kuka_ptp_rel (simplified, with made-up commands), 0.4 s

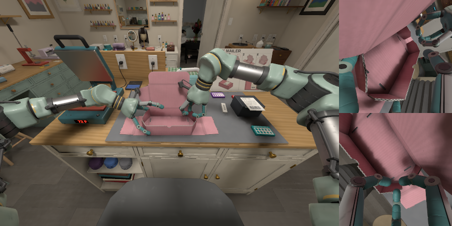R joints 101 31 -88 97 -109 101 -80, 513 -86 954, 4 21 -98, 43 -89 -17, 21, tips 0 -19 133, 16 7 133, -15 12 133. L joints 92 51 -98 101 -55 48 -78, 511 87 937, 6 -85 -53, -5 -53 85, 142, tips 0 75 147, 73 -38 144, -72 -37 144. Torso joints 268. Base. Head 1 41. Camera 110 2 1311, 75 1 -66, 2 -100 0

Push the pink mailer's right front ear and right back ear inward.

R: PTP_REL {A1 0.15, A2 6.10, A3 0.99, A4 6.91, A5 -5.19, A6 -0.97, A7 15.25}
R: GRIP(33.1)
R: SET_thumb({thumb_x 0.0, thumb_y -4.5, thumb_z 0.0})
R: SET_index({index_x 3.5, index_y 3.2, index_z 0.0})
R: SET_middle({middle_x -3.3, middle_y 1.3, middle_z 0.1})
L: GRIP(127.2)
L: SET_index({index_x -6.1, index_y 1.1, index_z 0.6})
L: SET_middle({middle_x 5.8, middle_y 0.2, middle_z 0.7})
